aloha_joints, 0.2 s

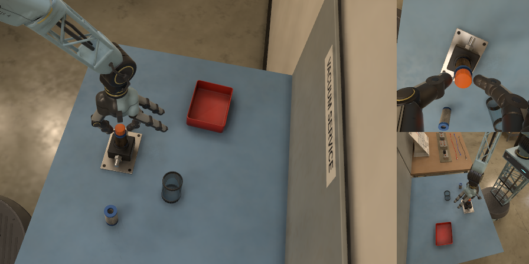R joints 6 43 19 112 -27 30 29, 663 98 964, 0 0 -100, 100 6 0, 37, tips 0 -31 175, 30 125 157, 0 29 178, -30 124 157. Torso joints 642. Camera 675 -633 2078, 16 52 -84, 98 -15 10
[0.106, 0.746, 0.337, 1.949, -0.466, 0.519, 0.500, 0.24, 0.000, -0.031, 0.175, 0.030, 0.125, 0.157, 0.000, 0.029, 0.178, -0.030, 0.124, 0.157, 0.642]

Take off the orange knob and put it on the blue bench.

[0.028, 0.732, 0.237, 1.948, -0.336, 0.496, 0.854, 0.24, 0.000, -0.031, 0.175, 0.030, 0.125, 0.157, 0.000, 0.028, 0.178, -0.030, 0.124, 0.158, 0.643]
